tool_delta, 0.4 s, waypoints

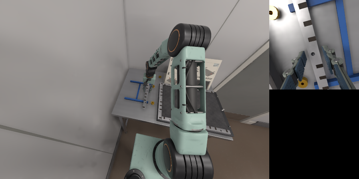R 118 671 517, 0 100 -1, -98 1 21, 42. Base. Head 12 52. Camera 714, 0 79 62, 100 0 0

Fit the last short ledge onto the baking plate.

R500500500500500500460 B500500500
